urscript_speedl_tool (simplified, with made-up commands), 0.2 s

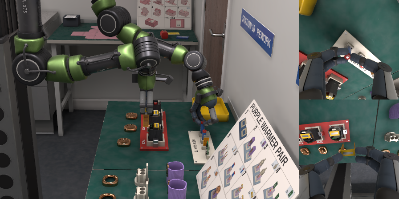R -4 551 1223, 0 100 4, 0 4 -100, 26, tips 0 -22 130, 12 21 131, -12 21 131. L 204 655 1327, -2 100 3, 58 4 -82, 3, tips 0 10 129, 12 -9 131, -12 -10 131. Base. Camera 706, 1 39 92, 100 -1 0

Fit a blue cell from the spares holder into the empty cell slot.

right: speedl(in_tool([0.000, 0.000, 0.000, 0.00, 0.00, 0.00]), a=5)
right: rq_move(232)
right: set_thumb([0.000, 0.000, 0.000])
right: set_index([0.000, 0.000, 0.000])
right: set_middle([0.000, 0.000, 0.000])
left: speedl(in_tool([-0.007, -0.039, -0.155, -0.01, -0.01, 0.09]), a=5)
left: rq_move(255)
left: set_thumb([0.000, 0.000, 0.000])
left: set_index([0.000, 0.000, 0.000])
left: set_middle([0.000, 0.000, 0.000])
set_base([0.000, 0.000, 0.00])
